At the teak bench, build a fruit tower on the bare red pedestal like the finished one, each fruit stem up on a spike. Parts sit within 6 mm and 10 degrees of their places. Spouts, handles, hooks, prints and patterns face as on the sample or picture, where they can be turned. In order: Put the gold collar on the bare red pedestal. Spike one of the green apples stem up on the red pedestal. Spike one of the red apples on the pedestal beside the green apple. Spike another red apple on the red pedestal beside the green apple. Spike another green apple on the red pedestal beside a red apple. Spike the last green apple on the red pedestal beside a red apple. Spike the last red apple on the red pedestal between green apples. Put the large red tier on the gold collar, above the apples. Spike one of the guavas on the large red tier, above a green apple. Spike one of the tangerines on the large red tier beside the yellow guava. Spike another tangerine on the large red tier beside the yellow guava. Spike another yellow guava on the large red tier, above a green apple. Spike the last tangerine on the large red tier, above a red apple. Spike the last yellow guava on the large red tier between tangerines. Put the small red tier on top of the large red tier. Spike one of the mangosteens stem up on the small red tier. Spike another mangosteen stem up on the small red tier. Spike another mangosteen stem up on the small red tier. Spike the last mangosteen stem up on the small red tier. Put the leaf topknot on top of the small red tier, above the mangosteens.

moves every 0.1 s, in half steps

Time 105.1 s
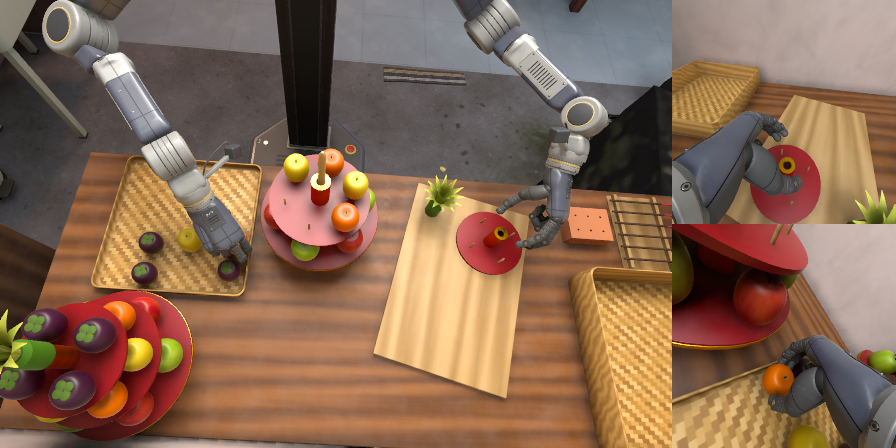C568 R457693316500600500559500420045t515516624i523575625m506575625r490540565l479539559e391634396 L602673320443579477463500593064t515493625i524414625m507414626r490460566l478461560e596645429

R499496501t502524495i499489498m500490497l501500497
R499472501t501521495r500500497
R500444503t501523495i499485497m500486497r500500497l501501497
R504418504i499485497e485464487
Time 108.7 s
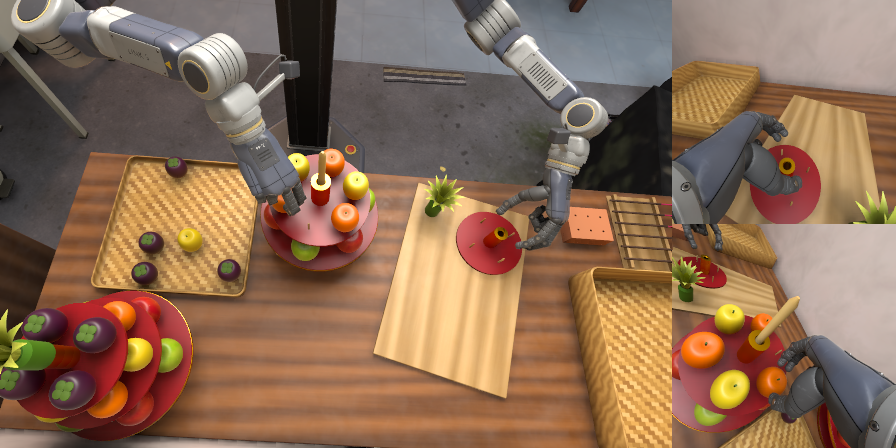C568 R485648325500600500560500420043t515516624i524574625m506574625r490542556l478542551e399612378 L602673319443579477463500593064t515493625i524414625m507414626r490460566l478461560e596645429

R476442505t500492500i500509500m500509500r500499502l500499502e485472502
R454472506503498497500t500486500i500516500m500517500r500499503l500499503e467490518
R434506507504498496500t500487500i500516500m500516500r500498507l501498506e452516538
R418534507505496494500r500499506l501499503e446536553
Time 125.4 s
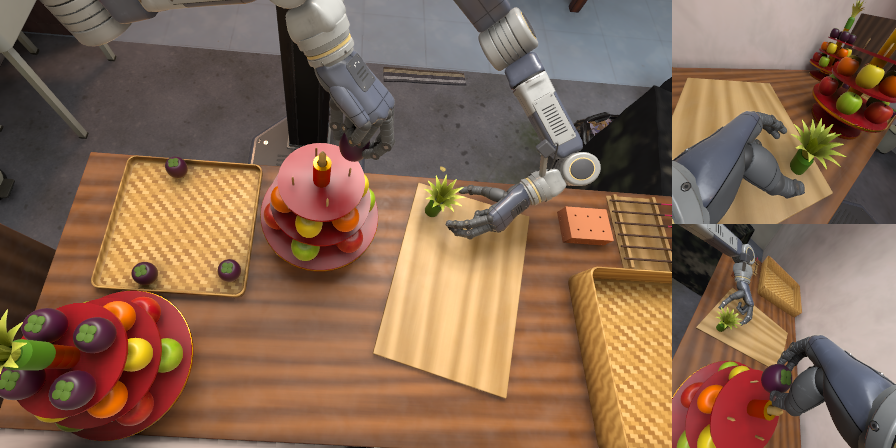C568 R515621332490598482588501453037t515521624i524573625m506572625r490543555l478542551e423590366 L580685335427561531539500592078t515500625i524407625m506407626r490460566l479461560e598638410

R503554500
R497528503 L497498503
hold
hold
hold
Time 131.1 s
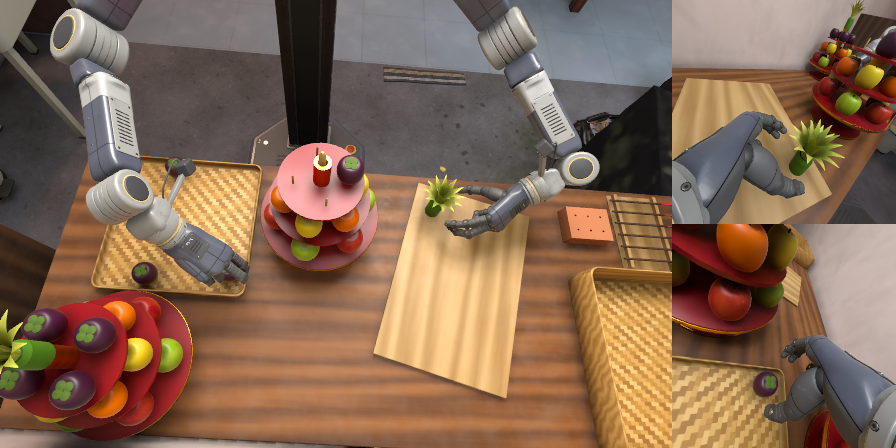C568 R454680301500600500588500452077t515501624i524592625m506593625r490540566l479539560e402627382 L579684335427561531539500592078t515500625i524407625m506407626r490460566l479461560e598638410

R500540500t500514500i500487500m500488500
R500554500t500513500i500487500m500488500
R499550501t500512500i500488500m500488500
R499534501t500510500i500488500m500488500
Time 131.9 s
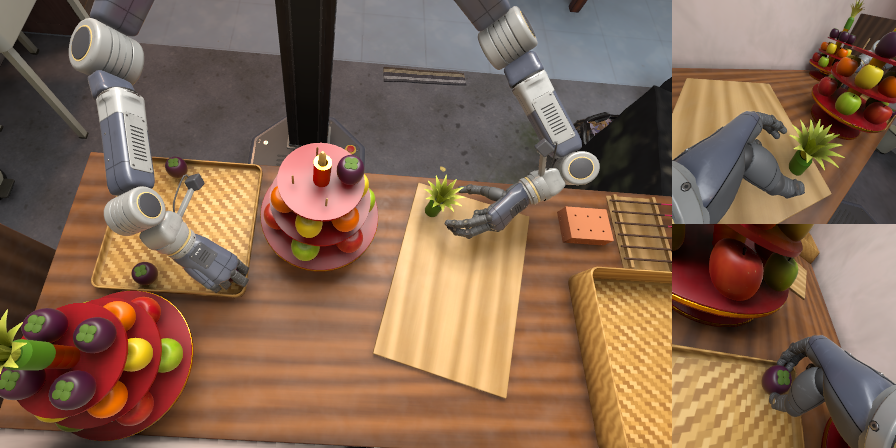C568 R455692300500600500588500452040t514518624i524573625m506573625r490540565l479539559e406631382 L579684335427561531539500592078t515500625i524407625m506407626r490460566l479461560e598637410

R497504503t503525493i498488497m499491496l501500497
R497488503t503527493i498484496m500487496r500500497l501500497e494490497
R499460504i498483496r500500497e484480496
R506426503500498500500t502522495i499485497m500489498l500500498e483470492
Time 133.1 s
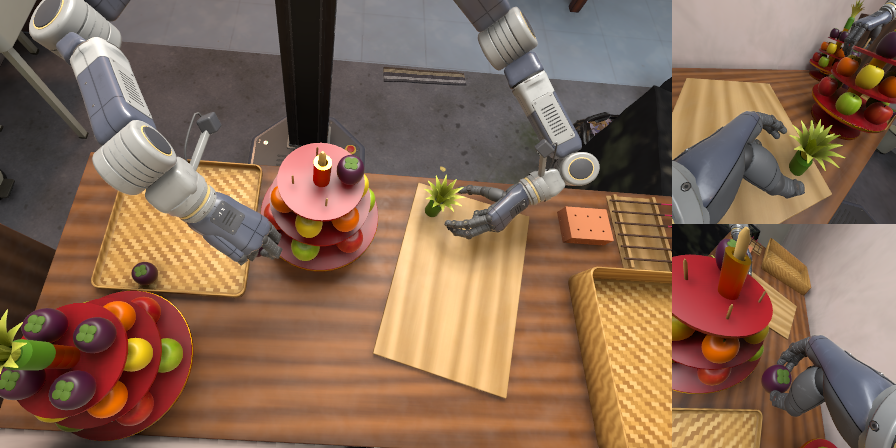C568 R476648302500600500592500460036t515521624i524572626m507571625r490541557l479541552e408610372 L579685335427561531539500592078t515500625i524407625m506407626r490460566l479461560e598638410

R570418518499494499500t503526493r500501499l500501499
R570420524499494499500
R572422531500494500500
R571434541500494500500e536460487
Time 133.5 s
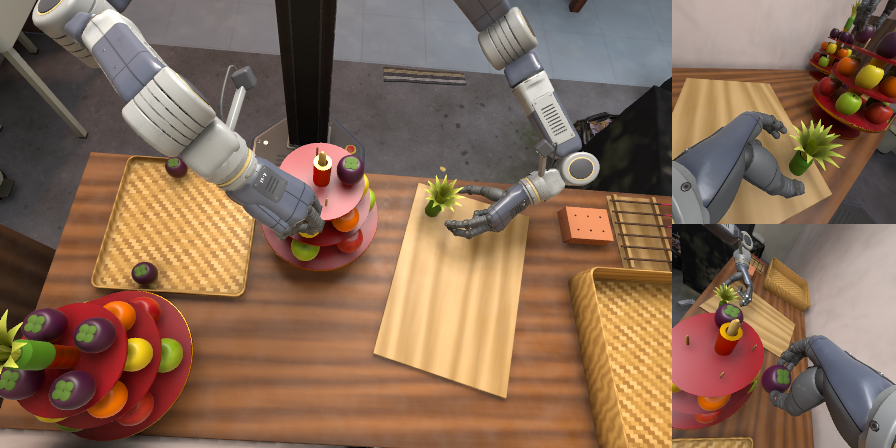C568 R492630307500600500594500465036t515520624i524572626m507571625r490542556l478542551e417601368 L579684335427561531539500592078t515500625i524407625m506407626r490460566l479461560e598638410

R567452551500494500500e531470490
R550478549500496500500e518486495
R528504534501496499500
R509514517
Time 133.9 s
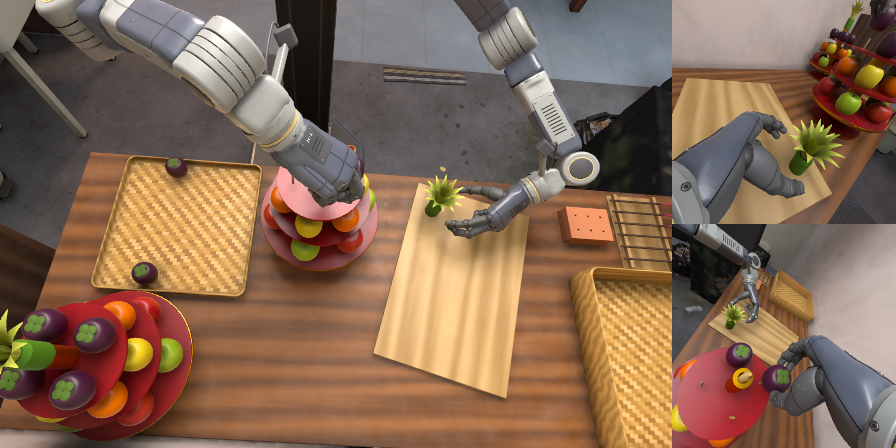C568 R504625316500600500595500468036t515520624i524572626m507571625r490542556l478542551e421597367 L579684335427561531539500592078t515500625i524407625m506407626r490460566l479461560e598638410

R502508507t503523494i498486496m499491497r500501499
Rt503518496i498488497m499493498
hold
Rt502519496
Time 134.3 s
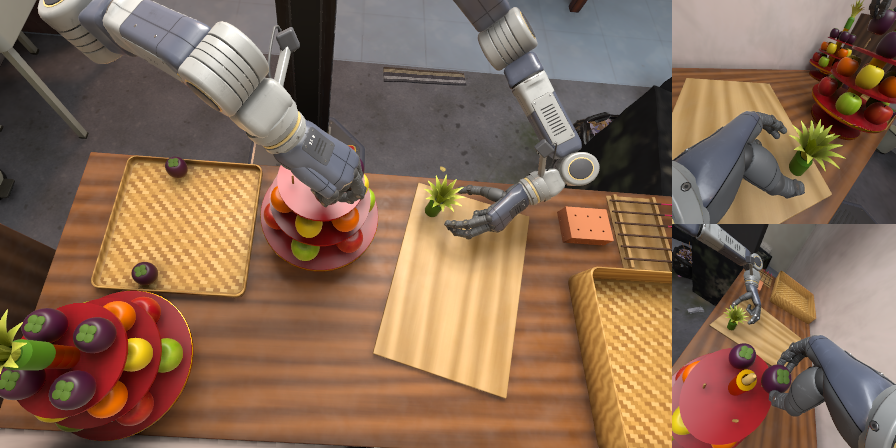C568 R505626316500600500595500469037t516520624i524573625m506571625r490543555l478542551e421598367 L579685335427561531539500592078t515500625i524407625m506407626r490460566l479461560e598638410

R496504502
R494512500
R494520500
R497524500
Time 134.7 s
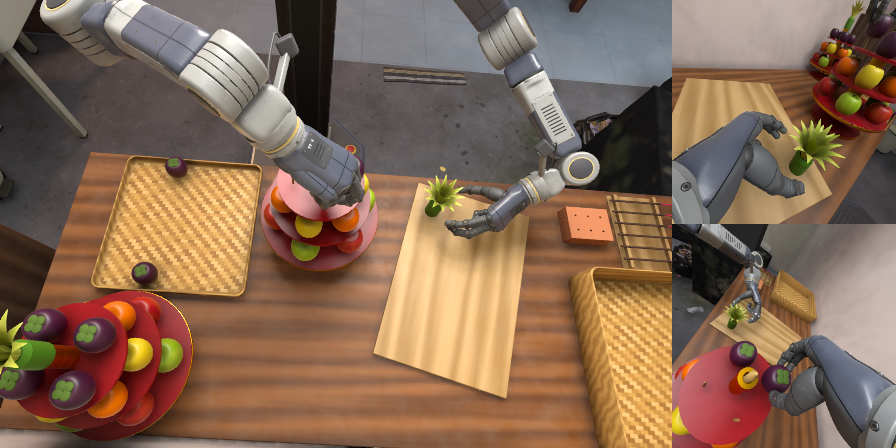C568 R504629316500600500595500469037t516520624i524573625m506571625r490543555l478542551e420600367 L579684335427561531539500592078t515500625i524407625m506407626r490460566l479461560e598638410

R499528501
R499532504
R499542504t501522495i499487497m500493498
R499546501t501525494i498486497m500492498
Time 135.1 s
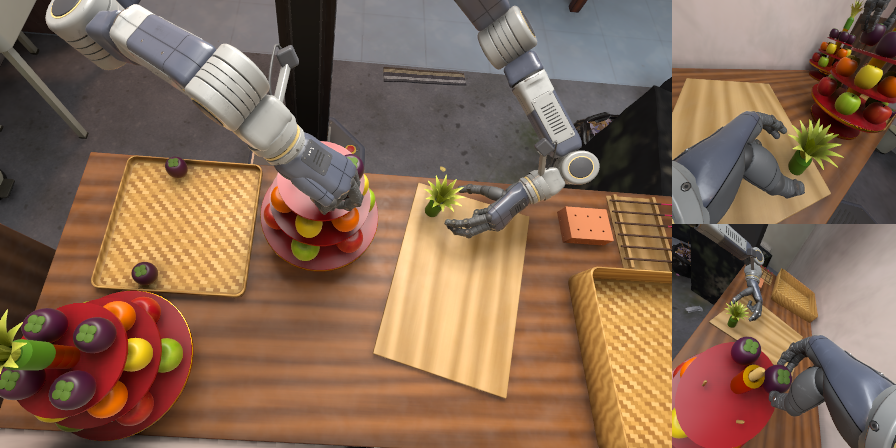C568 R505633316501600500595499469037t516520624i524572625m506571625r490543555l478542551e420603367 L579684335427561531539500592078t515500625i524407625m506407626r490460566l479461560e598638410

R499538501t502528492i498485496m500490497
R499526501
Rt502527493i498485497m500489497
hold
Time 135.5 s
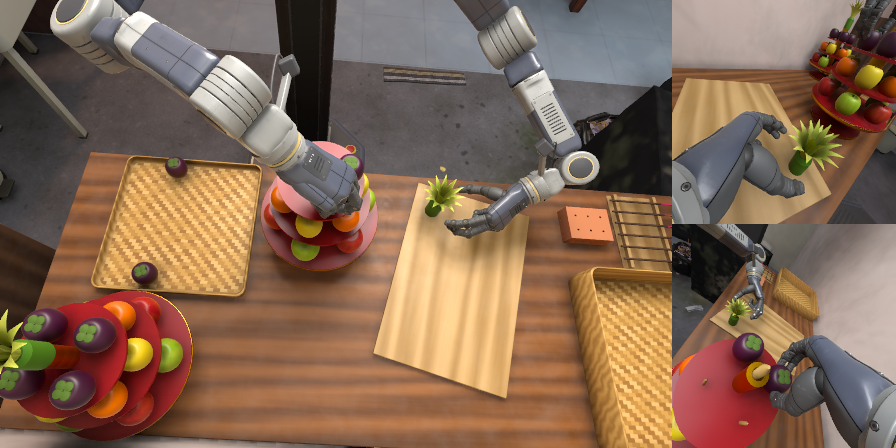C568 R505636316501600500595499469036t515520624i524572625m506571625r490543555l478542551e420605368 L579684335427561531539500592078t515500625i524407625m506407626r490460566l479461560e598638410

hold
R497508503t501514497i499492498m500494498
R497494503t500501500i500500499m500501500
R497470503t500498500i500501500m500501500e500476497
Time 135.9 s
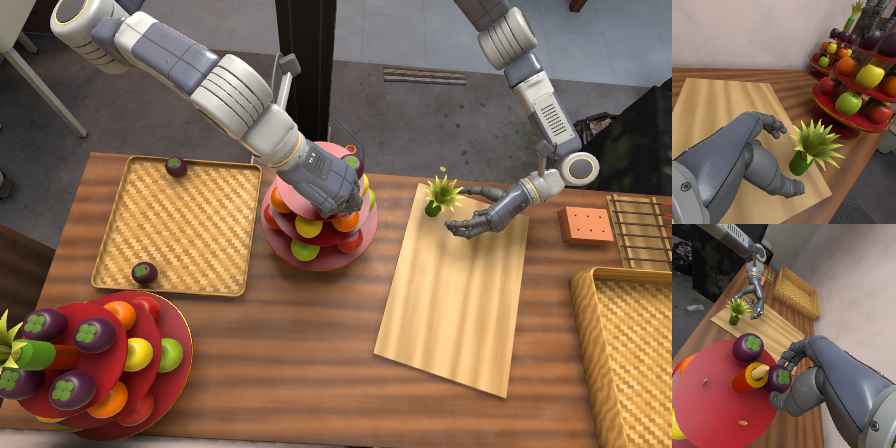C568 R505635316500600501595500469039t515519624i524573625m506572625r490543555l478542551e420604367 L579685334427561531539499592078t515500625i524407625m506407626r490460566l479461560e598638410

R493444502t500498500i500503500m500503500
R480438498496500502500t500497500i500504500m500504500
R466450496493500502500t500489500i500512500m500512500r500498504l500498504
R441484484492498500500t500483500i500517500m500519500r500499504l500499503
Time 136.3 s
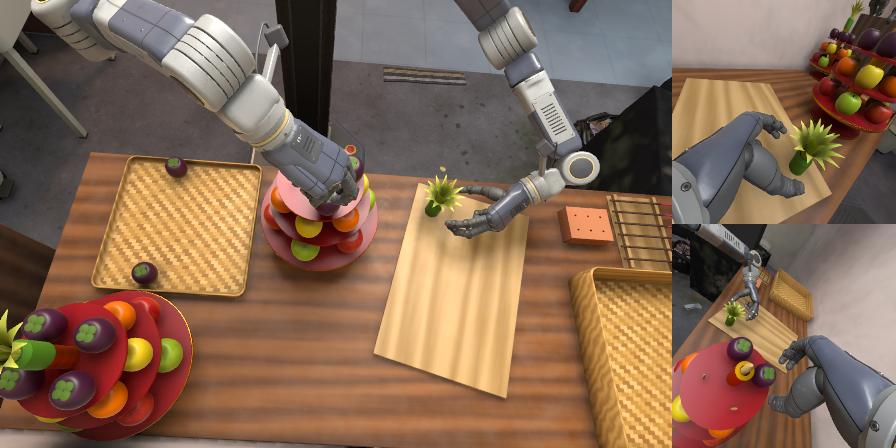C568 R500624314499600497595500469053t515512624i524581625m506580625r490542557l478541552e418598367 L579684335427561531539500592078t515500625i524407625m506407626r490460566l479461560e598638410

R420518475492498500500r500498507l501498506
R410538474492498503500m501509500r500499504l500499502e446524521
R407546474489498503500l500500502e446528524
R410550477489498503500r500500502l500500502e452536526
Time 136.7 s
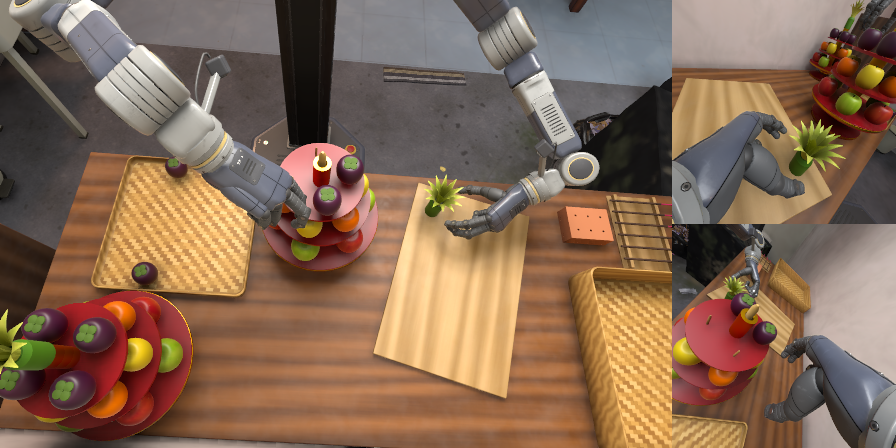C568 R480633308497599489596499470077t515501624i524592625m506592625r490540562l478540556e407603372 L579685335428561531539500592078t515500625i524407625m506407626r490460566l479461560e598638410

R410554477489498503500e456536527
R411554479489496503500r500500502e459534530
R410556480489496503500r500500502l500500502e462532530
R409556481489498503500
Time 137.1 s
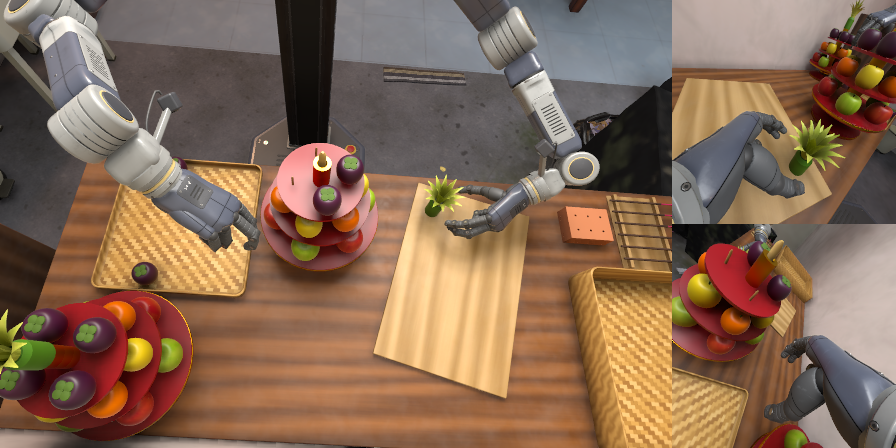C568 R460645302495598481596499473077t515500624i524592625m507592625r490540565l478540559e397611379 L579685335427561531539500592078t515500625i524407625m506407626r490460566l479461560e598637410

R409556481489498503500r500500502
R409556484489498503500l501499501
R410556488489498503500
R409556493489498503500e477530534
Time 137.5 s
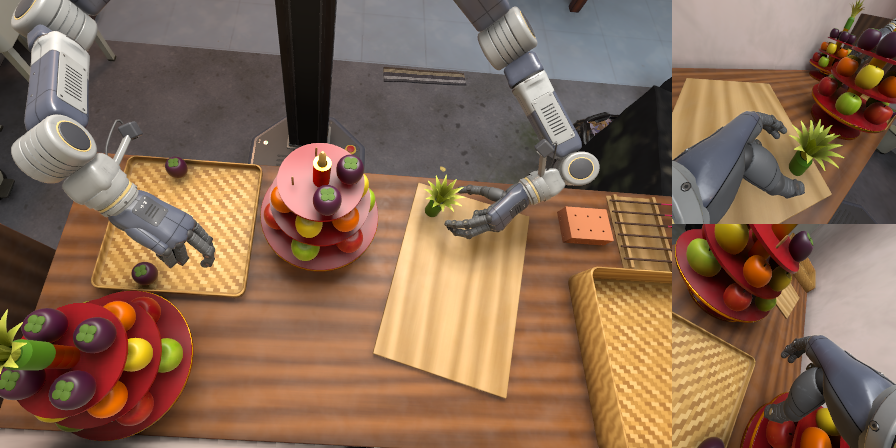C568 R440658299493596473597499475077t515500624i524592625m507592625r490540566l479539560e391619386 L579684335427561531539500592078t515500625i524407625m506407626r490460566l479461560e598638410

R408556494489498503500e479526532
R408558500489498503500e483528533
R411560505489498503500e486530533
R418558507489498503500
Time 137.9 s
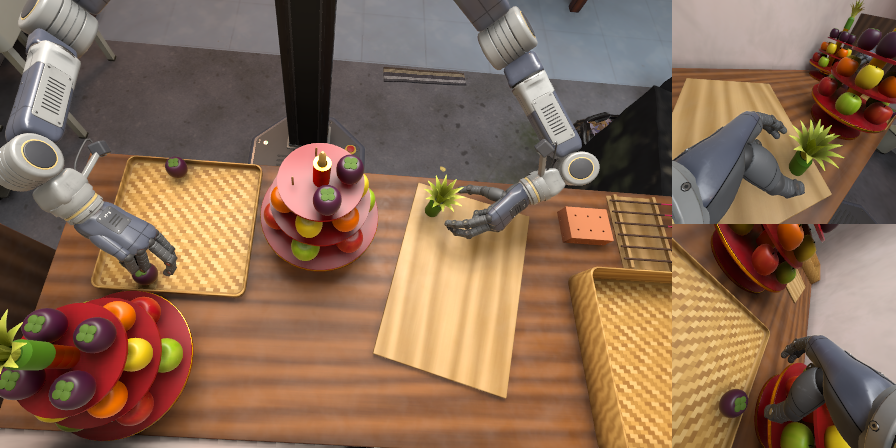C568 R420671299492593465597500476077t515500624i524592625m507592625r490540566l479539560e386626394 L579684335428561531539500592078t515500625i524407625m506407626r490460566l479461560e598637410

R430556509490498502500
R454546509493498502500
R478534507
R490518505499500501500
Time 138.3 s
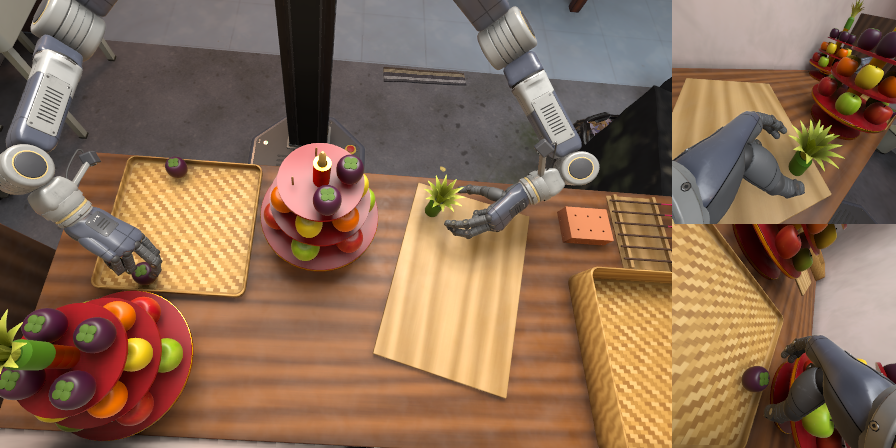C568 R411680300491592461597500477077t515500624i524592625m507592625r490540566l479539560e386631399 L579684335428561531539500592078t515500625i524407625m506407626r490460566l479461560e598638410

hold
hold
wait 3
R501498501
hold
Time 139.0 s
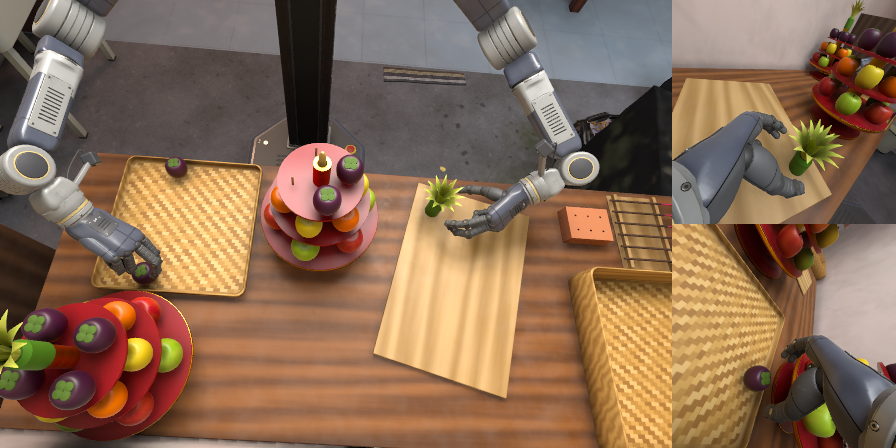C568 R411680300491591461597500477077t515500624i524592625m507592625r490540566l479539560e386631399 L579684335428561531539500592078t515500625i524407625m506407626r490460566l479461560e598638410

R501498501
hold
hold
R500526500t500505500i500494500m500496500
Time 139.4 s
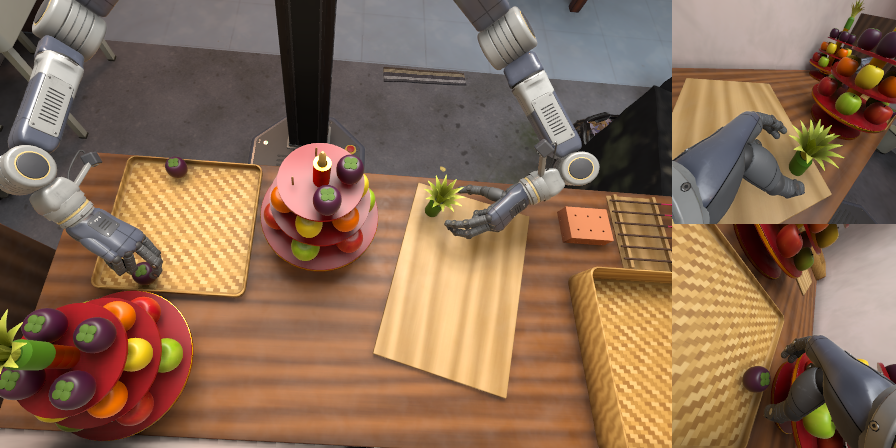C568 R411681299491591460597500477077t515500624i524592625m507592625r490540566l479539560e387631399 L579684335428561531539500592078t515500625i524407625m506407626r490460566l479461560e598638410

R500554500t500513500i500487500m500488500
R500556500t500513500i500487500m500488500
R500544500t500512500i500487500m500488500
R500526503t500511500i500488500m500488500
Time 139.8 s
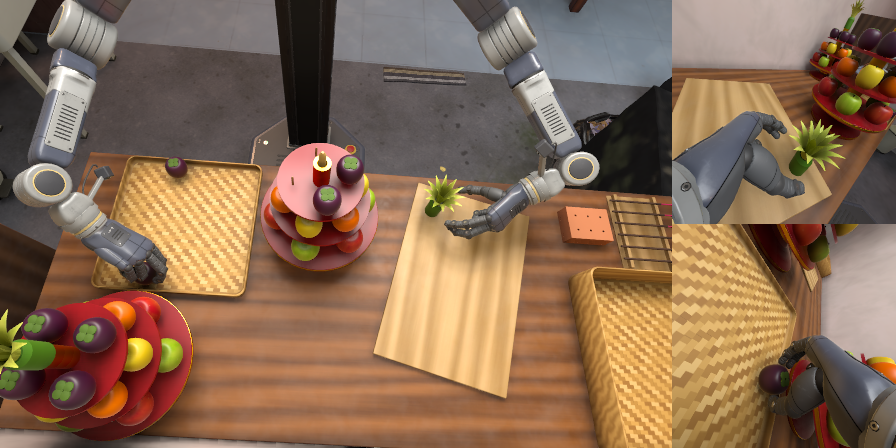C568 R412692299491592461597500477047t515515624i524576625m507578625r490540566l479539560e390635398 L579684335428561531539500592078t515500625i524407625m506407626r490460566l479461560e598638410

R500508503t500510500i500488500m500488500
Rt500501500i500499500m500490500
R500500503t502507499i499497499m500499499r500500499l500501499
Rt503518496i499493498m499497497r500500497l500500497
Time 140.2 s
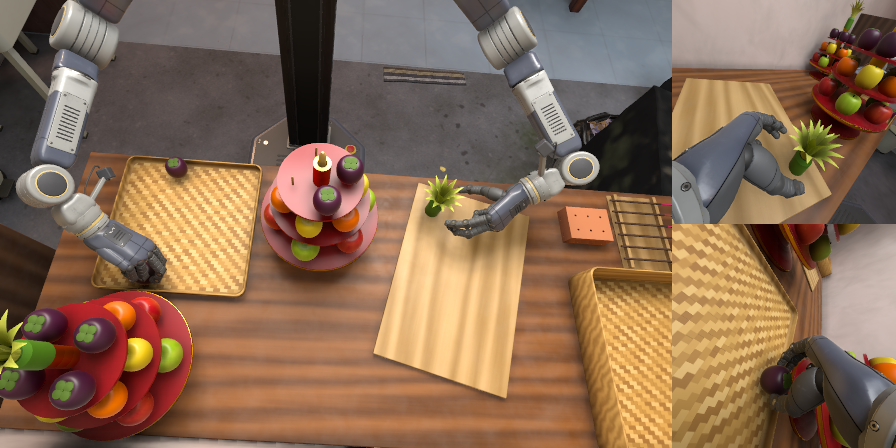C568 R412693299491591461597500477040t514516624i524572625m507570626r490540566l479539560e391636398 L579684335427561531539500592078t515500625i524407625m506407626r490460566l479461560e598638410

R499496501t502520496l501500497e496492499
R500472503t502520496i499489498m500492498r500500497l501500497e487486499
R503442506i499487498r500500497l501501497e480482504
R515418513500496500500t502518497e476478508
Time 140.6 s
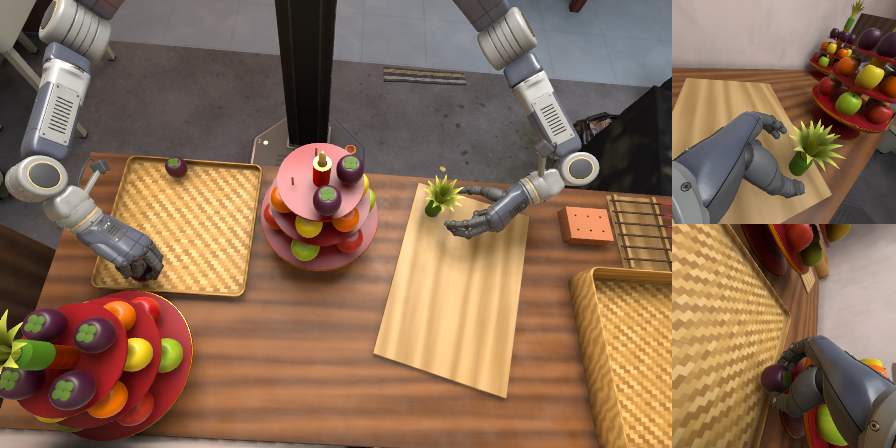C568 R412684300491591461597500477038t515519624i524573626m506571625r491540562l479540555e388633399 L579684335427561531539500592078t515500625i524407625m506407626r490460566l479461560e598638410

R528410523500494500500t502519496i498487497m500492498r500500497l500500498e476478511
R547414535500492500500t502523495i498486497m499491497r499500497l500500498e477480514
R562426545500490500500t502526494i498485497m499490497l500500498
R570436551500490500500t503527493i498484496r500501497l500501498
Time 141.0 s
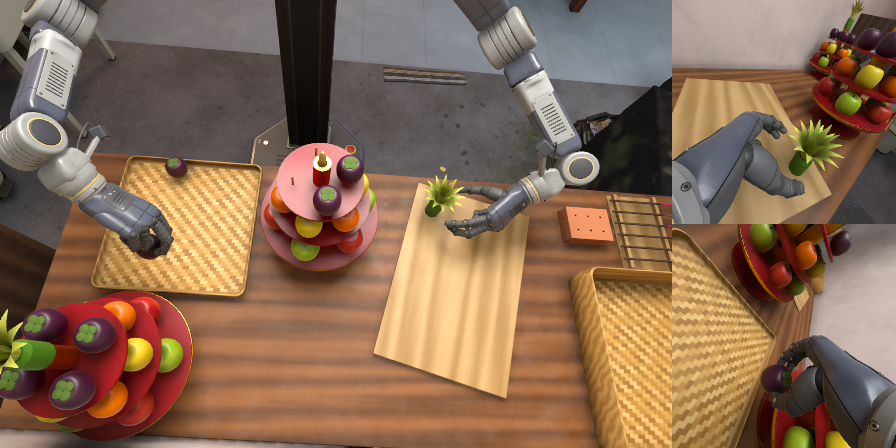C568 R424667307493591460599500484037t514519624i524572626m506570625r490540559l479540553e383629402 L579684335427561531539500592078t515500625i524407625m506407626r490460566l479461560e598638410

R575442552500492500500r500501498
R575444552500492500500l500501499
R577446552501490499500r500501499l500501499e494484495
R579448550501490499500e497482489
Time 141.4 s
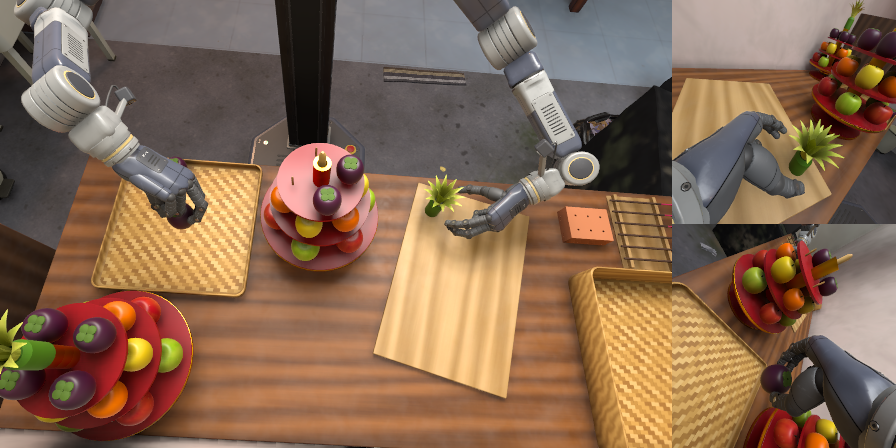C568 R441655318496591459600500491037t515519624i524572626m506570625r490541557l478541551e381627403 L579684335427561531539500592078t515500625i524407625m506407626r490460566l479461560e598637410

R579448550500490500500e501480482
R579448550500490500500r499501499
R580448549501492499500
R581448547500492497500
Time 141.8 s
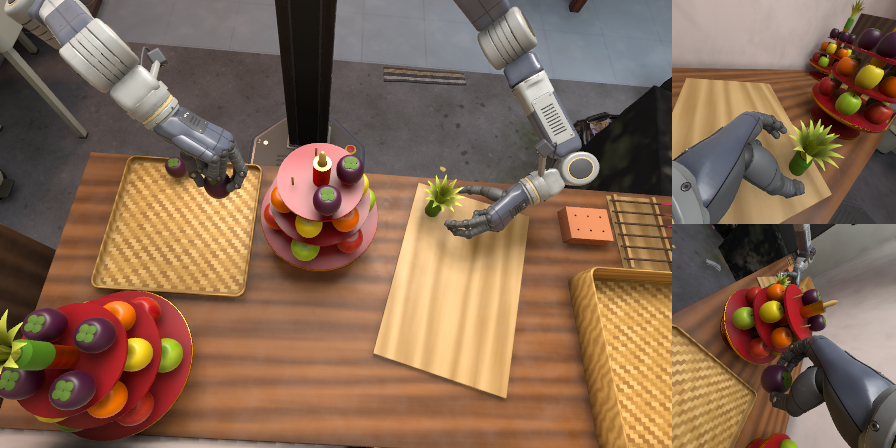C568 R460643329499591459600500497037t515519624i524572626m506570625r490542556l478541551e382623398 L579684335427561531539500592078t515500625i524407625m506407626r490460566l479461560e598637410

R583448546499490499500e521470457
R584450541500490500500e527462449
R585450537500490500500e536462446
R588450534501490499500e546462444
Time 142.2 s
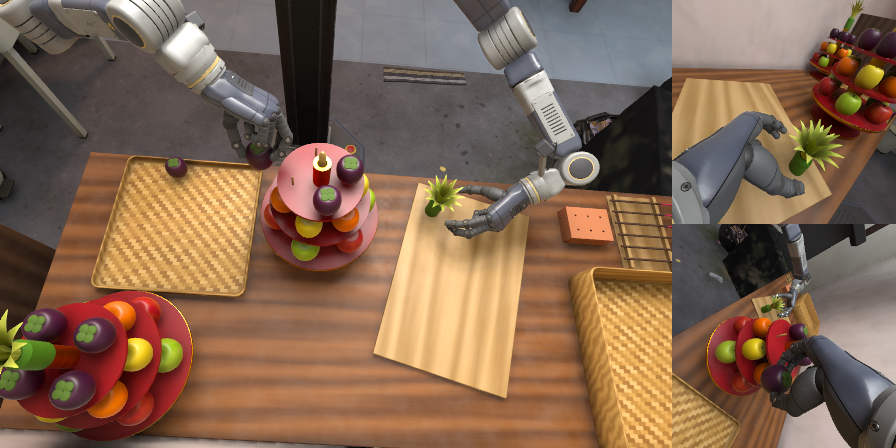C568 R479633337501591459600501505037t515519624i524572626m506570625r490542556l478541551e388615387 L579684335427561531539500592078t515500625i524407625m506407626r490460566l479461560e598638410

R589452530501492499500e554462444
R586460524499492499500e557464449
R579470520499492499500e555470458
R556488513500494500500
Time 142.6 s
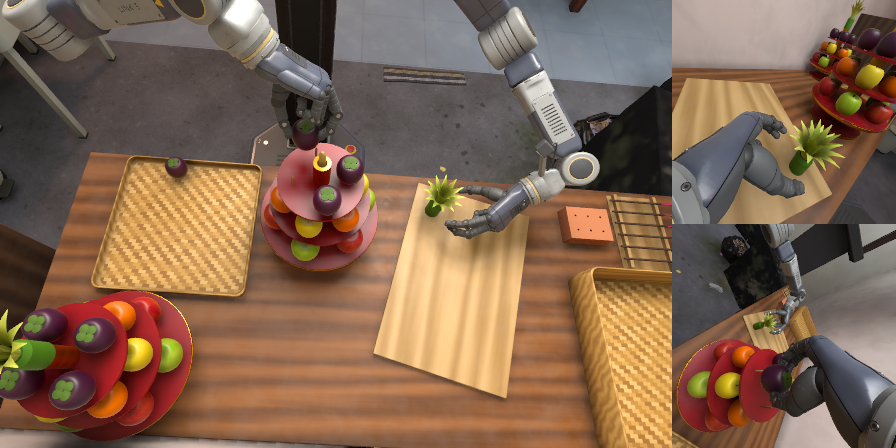C568 R498625341504591460599500511037t515519624i524572626m506570625r490542556l478541551e400607376 L579685335427561531539500592078t515500625i524407625m506407626r490460566l479461560e598637410

R533504508
R512508505
hold
hold
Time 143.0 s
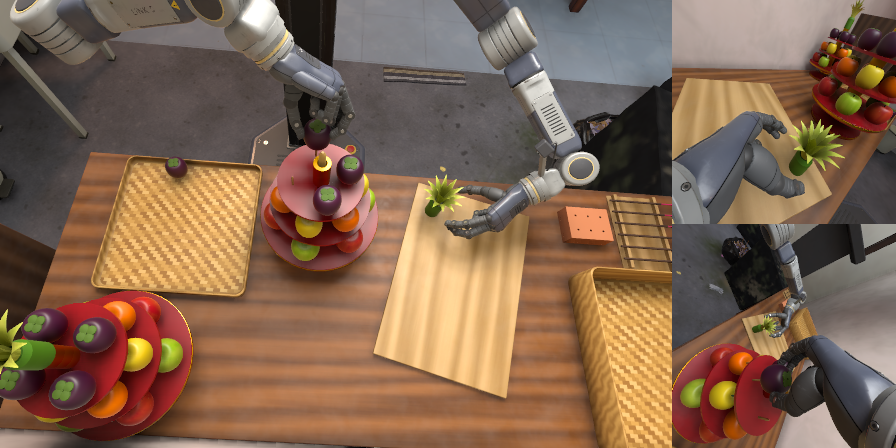C568 R501626342504591460599501511037t515519624i524572626m506570625r490542556l478541551e403607374 L579684335427561531539500592078t515500625i524407625m506407626r490460566l479461560e598638410

hold
hold
hold
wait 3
R496508499
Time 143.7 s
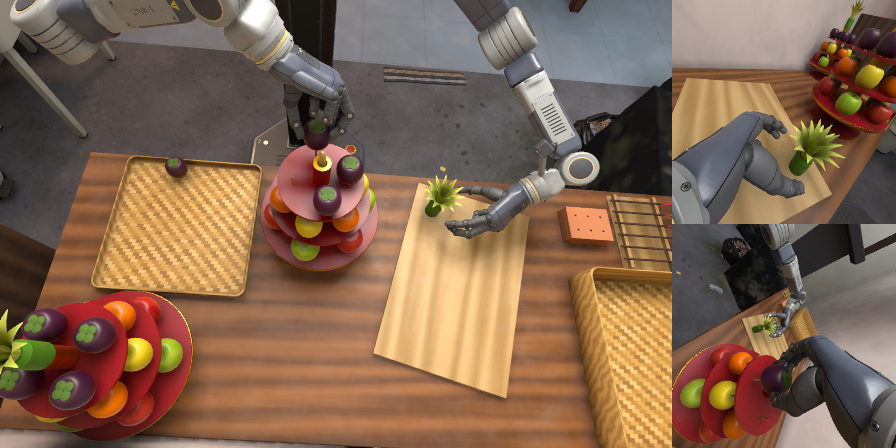C568 R500626342504591460599500511037t515519624i524572626m506570625r490542556l478541551e403607374 L579684335427561531539500592078t515500625i524407625m506407626r490460566l479461560e598638410

R497518497
R497524497
R497528500t501519496i498487497m501494498r500501499
R497530503t501518496
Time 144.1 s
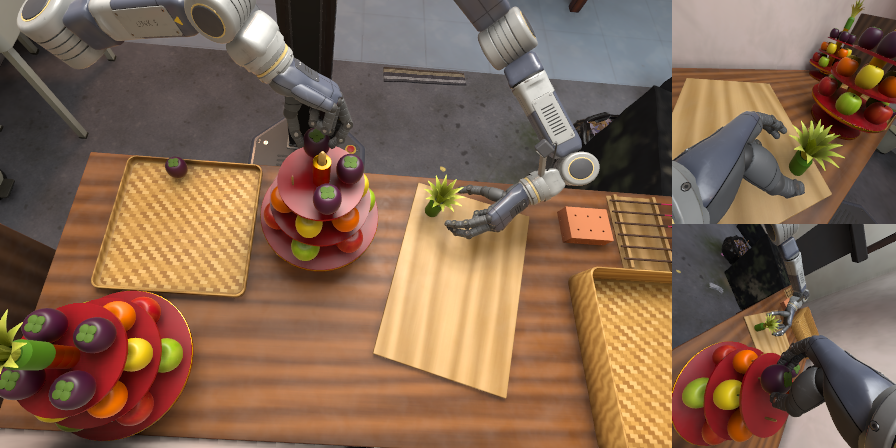C568 R500631341505591459599500511037t513519624i524572625m506571625r490543556l478541551e403610375 L579684335427561531539500592078t515500625i524407625m506407626r490460566l479461560e598638410

R497534503t502520496
R496544502t506523495i498486497m500492498
R496544499t509526494i498486496m500490497
R494534497t510527493i498485496
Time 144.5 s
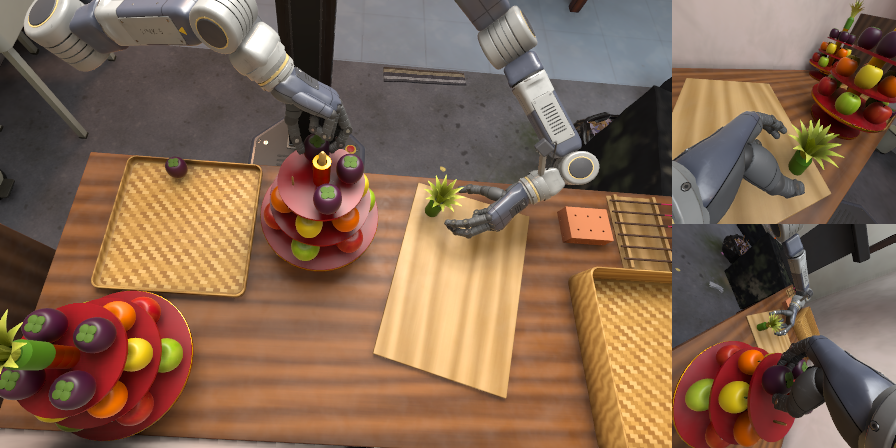C568 R500636341505591459599500511037t511519624i523571625m506571624r490543556l478541551e402614376 L579684335427561531539500592078t515500625i524407625m506407626r490460566l479461560e598637410

R496522499
hold
Rt505527494i499486497m499489497
Rt504521496i499489498m500492498
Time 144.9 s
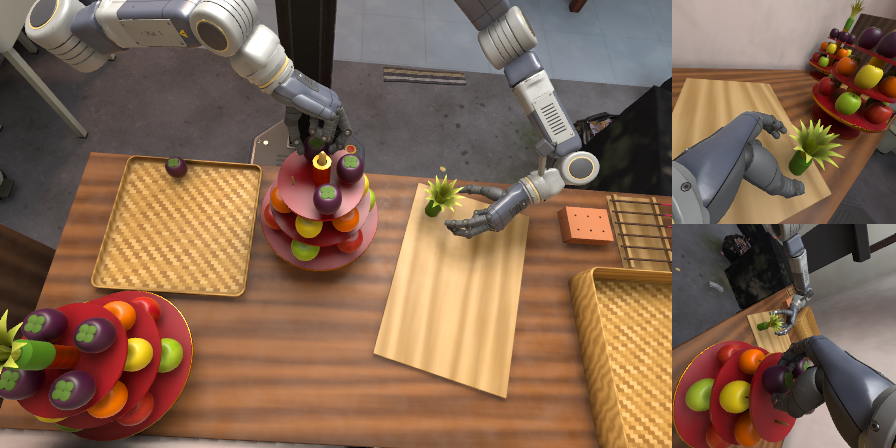C568 R500637341505591459599500511037t511519624i524571625m506570624r490543556l478541551e402615377 L579684335427561531539500592078t515500625i524407625m506407626r490460566l479461560e598637410

R497506500t501507499i500496499m500497499
R497494500t501499500i500501500m501501500e501488496
R497472500t501498500i500502500m500502500e502474491
R494448503t500497500i499503500m500503500e504470490
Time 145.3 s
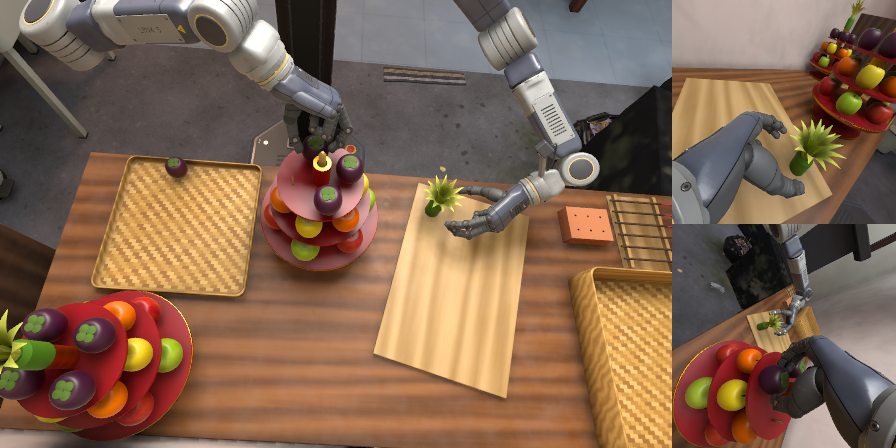C568 R500633341504591460599500511041t512517624i524573625m506572624r490543556l478541551e402612376 L579685334427561531539499592078t515500625i524407625m506407626r490460566l479461560e598638410

R485438511501504499500t500496500i499504500m500505500e494468495
R471444517506510497500t501489500i500512500m500513500r500498504l500500503
R449472524508516497500t502486500i500518500m500518500r500499504l500499503
R428504532508518497500t503488500m500515500r500498507l501498506
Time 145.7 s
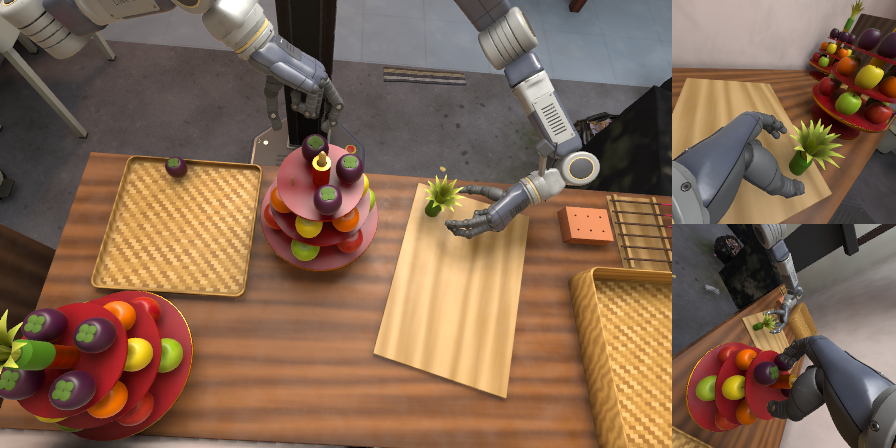C568 R492624345503593463600498502068t513505624i523588625m506587625r490541559l478541554e398607377 L579684335427561531539500592078t515500625i524407625m506407626r490460566l479461560e598638410

R415526534508522497500i500508500l500499503e433530555
R411536535511524497500r500500504l500500503e431536567
R412542537514524497500r500500502l500500502e437544575
R414546535513522498500m500501501r500500502e446550583
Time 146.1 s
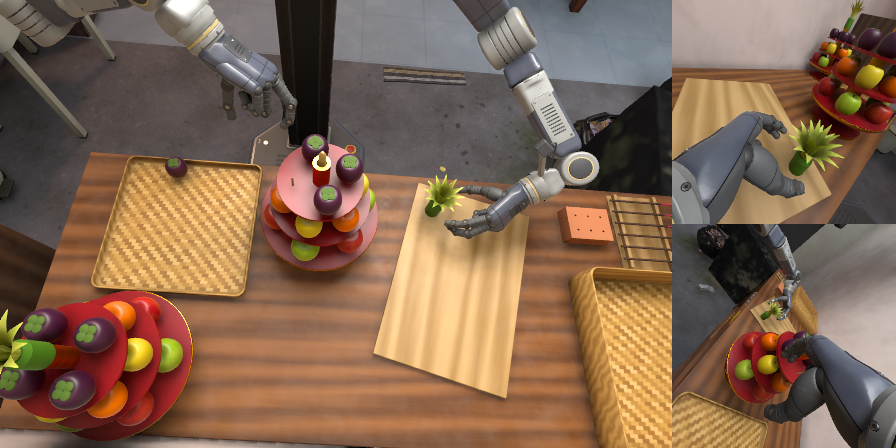C568 R473633353500596471599496484077t515500624i523593625m506592625r490541564l478540558e383616392 L579684335427561531539500592078t515500625i524407625m506407626r490460566l479461560e598638410

R417548532511522497500e450548593
R416550529511524497500r500500502l501500501
R415552528511524497500
R415556525513522498500
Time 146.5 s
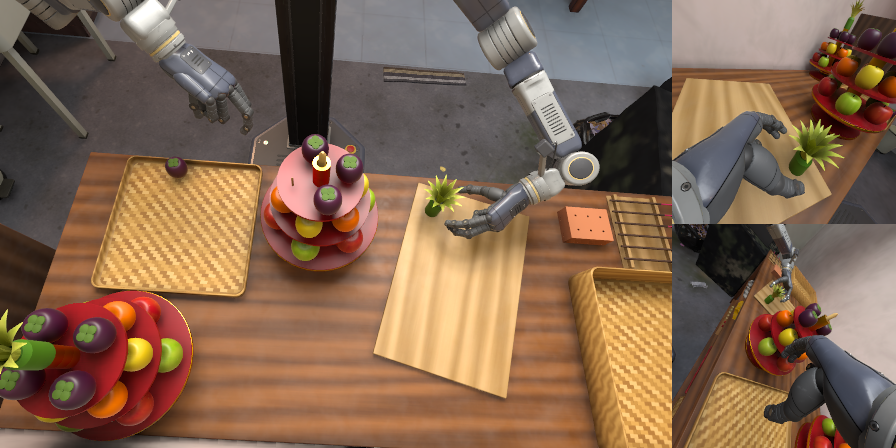C568 R454645359499598479594494467078t515500624i523593625m506593625r490541566l479540559e375627415 L579684335427561531539500592078t515500625i524407625m506407626r490460566l479461560e598638410

R416558521513524498500l500499501
R417560516511524497500e500532600
R420562514511524497500
R421564509513524498500
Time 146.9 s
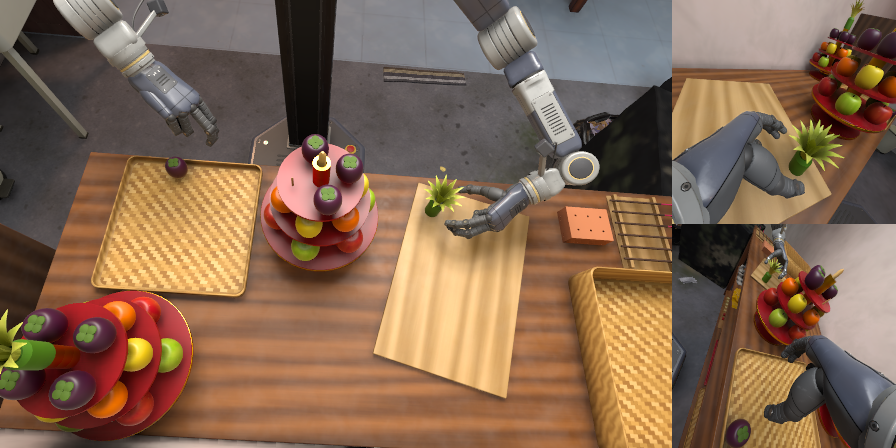C568 R436658363498599489586496450078t515500624i523593625m506593625r490541566l478539560e375636438 L579684335427561531539500592078t515500625i524407625m506407626r490460566l479461560e598637410

R424566503513522498500
R426570501510522498500
R435570497510522498500e516514542
R446564497510520498500
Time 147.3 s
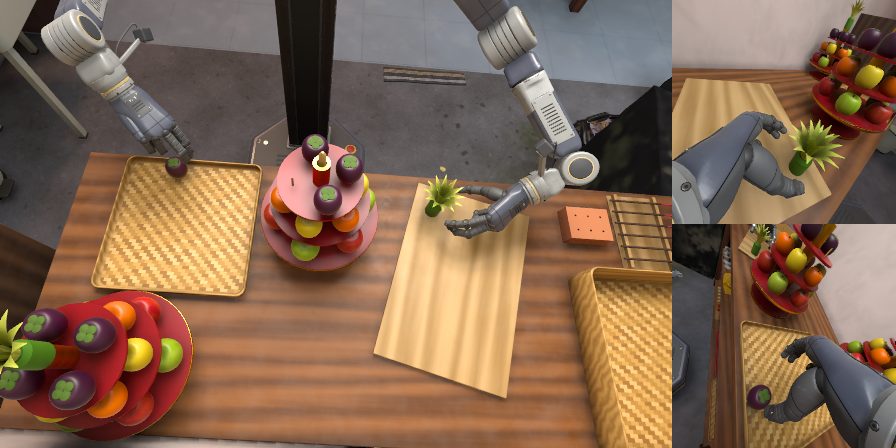C568 R421674363499600497577499436078t515500624i523593625m506593625r490541566l478539560e379641450 L579684335428561531539500592078t515500625i524407625m506407626r490460566l479461560e598637410

R464552497507514498500
R482536499503508500500
R493516502
R499504501500502500500
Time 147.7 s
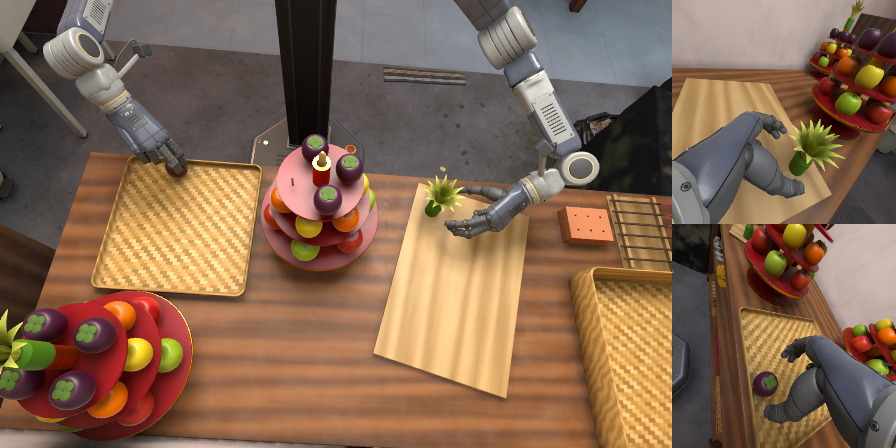C568 R418680363500600500573500431078t515500624i523593625m506593625r490541566l478539560e382643453 L579684335428561531539500592078t515500625i524407625m506407626r490460566l479461560e598637410

hold
hold
R500526500t500507501i500495500m500496500
R501552499t500514501i500488500m500488500
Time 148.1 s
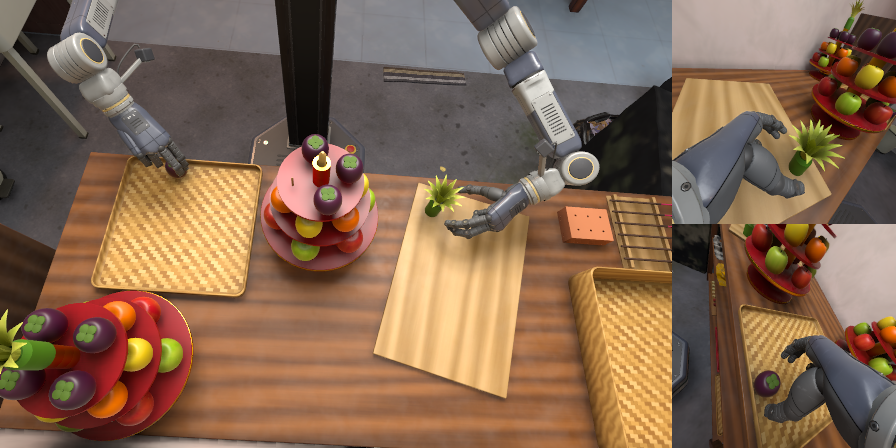C568 R418685363500600500573500431072t515503624i523590625m506591626r490541566l478539560e383644453 L579684335428561531539500592078t515500625i524407625m506407626r490460566l479461560e598637410

R500556500t500513500i500488500m500488500
R500544503t500510500i500488500m500488500
R500526503t500509500i500488500m500488500
R499510501t500509500i500488500m500488500
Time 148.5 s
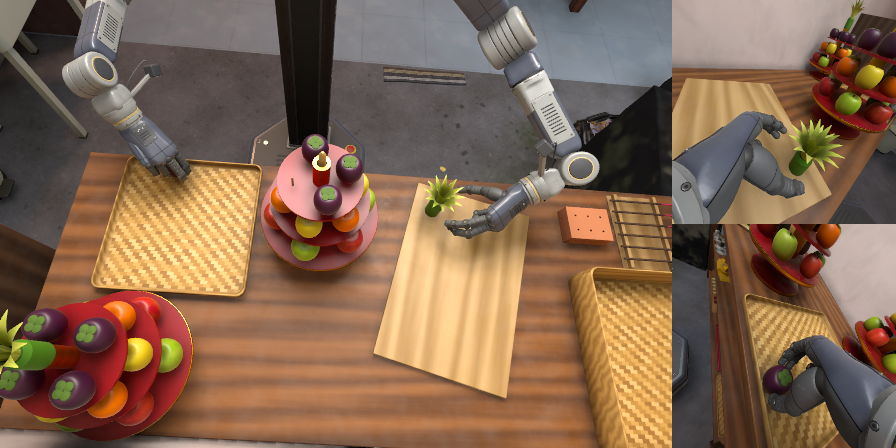C568 R418693362500600500573500431043t515517625i523574625m506575626r490541566l478539560e386647454 L579684335428561531539500592078t515500625i524407625m506407626r490460566l479461560e598637410

Rt500509500i500490500m500489500
Rt501507498i500497499m500498498r500500499l501500499
Rt502519496i499494498m500495497r500500497l501500497
R499496501t503528493i499490497m499491496
